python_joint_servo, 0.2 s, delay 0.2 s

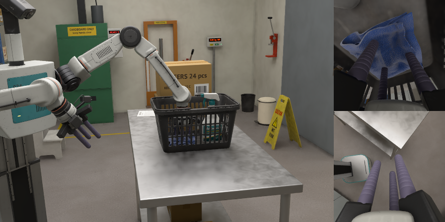R joints 95 54 93 113 88 72 -93, 574 -60 255, 12 59 -80, 74 49 47, 40. L joints 139 41 -24 91 -7 -41 9, 487 632 29, 0 1 -100, 49 -87 -1, 69. Torso joints 830. Camera 1529 -861 668, -59 77 -25, 80 60 -3
right.servo_j([1.655, 0.934, 1.629, 1.964, 1.542, 1.251, -1.623])
right.gripper.move(0.040)
left.servo_j([2.418, 0.708, -0.423, 1.588, -0.126, -0.714, 0.158])
left.gripper.move(0.069)
torso.move(0.830)

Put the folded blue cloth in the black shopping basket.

right.servo_j([1.656, 0.933, 1.629, 1.963, 1.542, 1.252, -1.622])
left.servo_j([2.412, 0.715, -0.419, 1.582, -0.121, -0.719, 0.160])
left.gripper.move(0.083)
